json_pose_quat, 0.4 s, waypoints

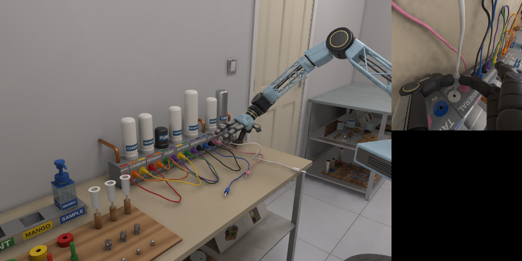R 639 574 849, -18 71 -68, -36 60 72, 7, tips 0 -17 157, 30 94 177, 0 13 160, -30 93 177. Base. Camera -698 1157 1415, 91 -27 -33, -29 -96 0
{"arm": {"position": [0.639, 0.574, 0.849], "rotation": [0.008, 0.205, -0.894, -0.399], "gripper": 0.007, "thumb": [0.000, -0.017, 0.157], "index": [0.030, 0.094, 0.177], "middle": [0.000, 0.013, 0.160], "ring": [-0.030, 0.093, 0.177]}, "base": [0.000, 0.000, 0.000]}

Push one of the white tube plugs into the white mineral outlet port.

{"arm": {"position": [0.646, 0.576, 0.850], "rotation": [0.006, 0.204, -0.895, -0.396], "gripper": 0.000, "thumb": [0.000, -0.006, 0.151], "index": [0.030, 0.091, 0.177], "middle": [0.000, -0.006, 0.149], "ring": [-0.030, 0.091, 0.178]}, "base": [0.000, 0.000, 0.001]}
